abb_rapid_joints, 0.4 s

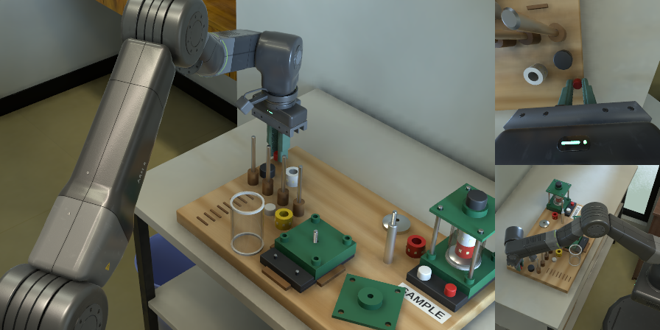R joints -26 63 50 0 68 26, 693 241 51, 0 0 -100, -1 100 0, 17. Torso joints 456. Base. Camera -182 -663 946, 53 60 -59, 75 -66 0
MoveAbsJ [-26.4,62.6,49.8,-0.1,67.8,25.9], vmax, fine, tool0;
g_MoveTo 16.9;
Set_torso [456.5];
Set_base [0.0,0.0,0.0];

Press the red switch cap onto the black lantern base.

MoveAbsJ [-22.2,57.2,54.0,-0.1,69.0,21.7], vmax, fine, tool0;
g_MoveTo 0.0;
Set_base [0.0,0.2,0.0];
